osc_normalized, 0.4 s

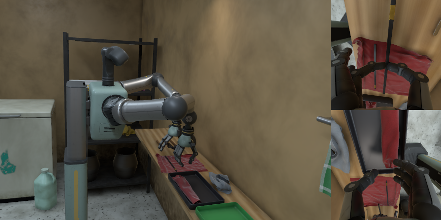R 413 -292 117, 0 0 -100, -100 -2 0, 34, tips 0 -27 145, 23 25 147, 0 25 147, -23 25 147. L 458 25 62, -8 -1 -100, 100 1 -8, 2, tips 0 12 128, 23 -82 143, 0 -7 130, -23 -83 143. Base. Camera -113 -1521 691, 30 93 -23, 95 -30 6

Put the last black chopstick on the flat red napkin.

[0.000, -0.002, 0.000, 0.000, 0.000, 0.000, 0.45, 0.000, 0.000, 0.000, 0.000, 0.000, 0.000, 0.000, 0.000, 0.000, 0.000, 0.000, 0.000, -0.026, -0.303, -0.071, 0.000, 0.000, 0.000, 1.00, 0.000, 0.000, 0.000, 0.000, 0.000, 0.000, 0.000, 0.000, 0.000, 0.000, 0.000, 0.000, 0.000, 0.000, 0.000]
